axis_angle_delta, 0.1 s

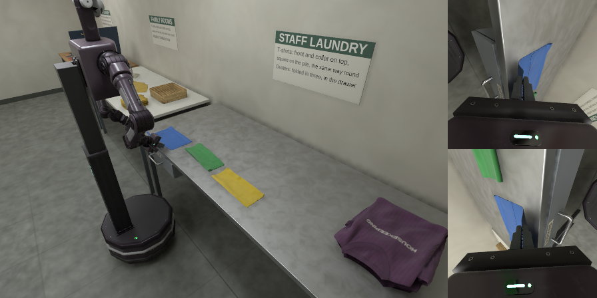R 249 -131 856, 70 34 -62, -66 0 -75, 2. L 240 145 856, 70 -35 -62, 66 0 75, 2. Base. Camera -225 -1499 1693, 48 69 -54, 81 -59 -4

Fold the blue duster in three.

right position: 1.0 0.0 1.0; rotation: -0.07 1.00 0.00 5.6; gripper: 0.4
left position: 1.0 0.1 1.1; rotation: 0.02 1.00 0.00 5.6; gripper: 0.4
base: 0.0 0.0 0.0
